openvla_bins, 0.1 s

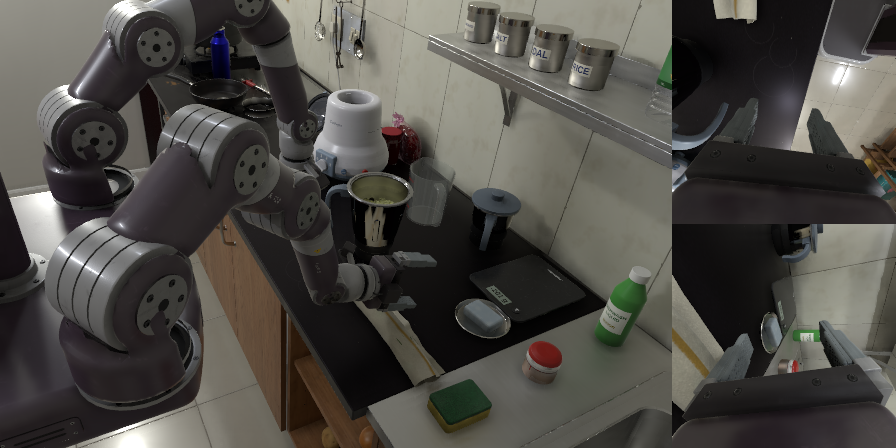R 166 117 1056, 83 5 55, 33 -85 -41, 94. L -89 -15 1144, -6 82 56, -89 20 -40, 70. Base. Camera 789, 6 -82 -57

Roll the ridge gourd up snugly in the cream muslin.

126 131 128 128 128 128 255 128 128 128 128 128 128 190 128 128 128
